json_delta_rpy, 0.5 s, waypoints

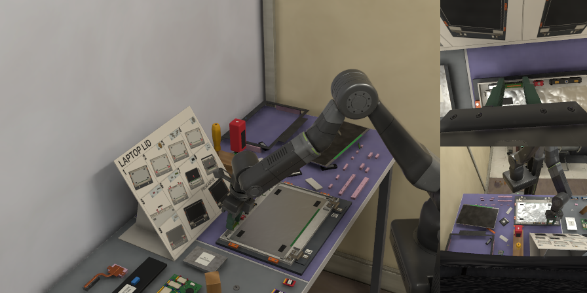R 103 619 31, 13 22 -97, 86 -50 0, 33. Base. Camera -1283 527 1142, 85 7 -52, 4 -100 -7

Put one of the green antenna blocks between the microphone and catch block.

{"arm": {"position": {"x": 0.5, "y": 0.1, "z": -0.6}, "grip": 0.44}, "base": {"forward": 0.0, "left": -0.1, "turn_left": 0.0}}
